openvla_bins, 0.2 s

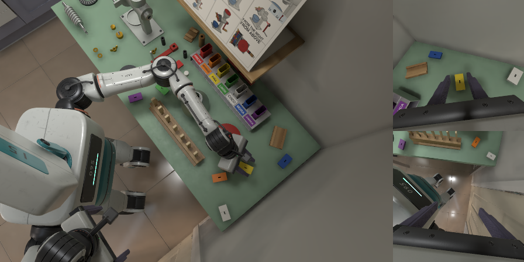R -232 272 691, 0 23 97, 59 78 -18, 128. L 200 139 994, 52 43 74, -43 88 -20, 52. Camera 1063, 0 -23 -97

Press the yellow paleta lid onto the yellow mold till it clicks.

128 128 128 128 128 128 255 128 128 128 128 128 128 103
